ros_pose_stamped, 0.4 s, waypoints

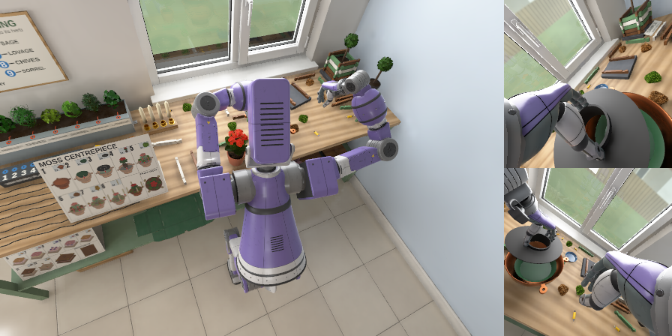R 423 -370 1132, 0 0 -100, 99 15 0, 14, tips 15 32 125, 24 61 126, 6 61 125, -10 40 66. L 539 -144 1008, 0 1 -100, -97 23 0, 83, tips 15 3 125, 21 -94 126, 4 -95 125, -12 -90 121. Base. Camera -343 237 1947, 50 -20 -84, -24 -97 9
right_pose: {position: {x: 0.4229, y: -0.3696, z: 1.1317}, orientation: {x: 0.652, y: 0.758, z: -0.001, w: 0.001}}
right_gripper: {position: 0.0142}
right_thumb: {thumb_x: 0.0153, thumb_y: 0.0319, thumb_z: 0.1247}
right_index: {index_x: 0.0241, index_y: 0.0614, index_z: 0.1255}
right_middle: {middle_x: 0.0061, middle_y: 0.0609, middle_z: 0.1249}
right_ring: {ring_x: -0.0098, ring_y: 0.0403, ring_z: 0.0659}
left_pose: {position: {x: 0.5392, y: -0.1441, z: 1.0078}, orientation: {x: -0.620, y: 0.785, z: 0.002, w: 0.004}}
left_gripper: {position: 0.0831}
left_thumb: {thumb_x: 0.0148, thumb_y: 0.0032, thumb_z: 0.1246}
left_index: {index_x: 0.0209, index_y: -0.0945, index_z: 0.1255}
left_middle: {middle_x: 0.0040, middle_y: -0.0953, middle_z: 0.1252}
left_ring: {ring_x: -0.0123, ring_y: -0.0905, ring_z: 0.1212}
base: {forward: 0.0000, left: 0.0000, turn_left: 0.000}

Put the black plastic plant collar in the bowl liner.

right_pose: {position: {x: 0.4227, y: -0.3694, z: 1.1320}, orientation: {x: 0.652, y: 0.758, z: -0.001, w: 0.001}}
right_gripper: {position: 0.0148}
right_thumb: {thumb_x: 0.0153, thumb_y: 0.0320, thumb_z: 0.1239}
right_index: {index_x: 0.0243, index_y: 0.0611, index_z: 0.1248}
right_ring: {ring_x: -0.0098, ring_y: 0.0398, ring_z: 0.0653}
left_pose: {position: {x: 0.5240, y: -0.1818, z: 1.0084}, orientation: {x: -0.574, y: 0.819, z: 0.003, w: 0.001}}
left_gripper: {position: 0.0684}
left_thumb: {thumb_x: 0.0145, thumb_y: -0.0198, thumb_z: 0.1256}
left_index: {index_x: 0.0209, index_y: -0.0830, index_z: 0.1263}
left_middle: {middle_x: 0.0039, middle_y: -0.0865, middle_z: 0.1252}
left_ring: {ring_x: -0.0117, ring_y: -0.0865, ring_z: 0.1212}
